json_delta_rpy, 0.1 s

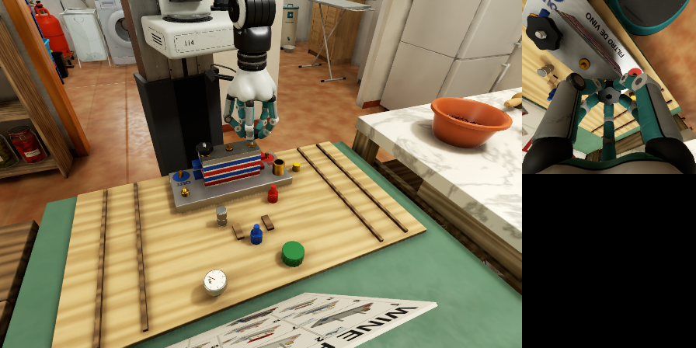R 455 -45 159, 0 0 -100, 38 93 0, 31, tips 0 -23 146, 23 -7 146, 13 20 146, -14 19 146, -22 -7 146. Base. Camera 914 -369 481, -61 48 -63, 60 80 3

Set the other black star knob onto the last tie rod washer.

{"arm": {"position": {"x": 0.0, "y": 0.0, "z": -0.6}, "rotation": {"roll": 0.0, "pitch": 0.0, "yaw": 11.4}, "grip": 0.10}}
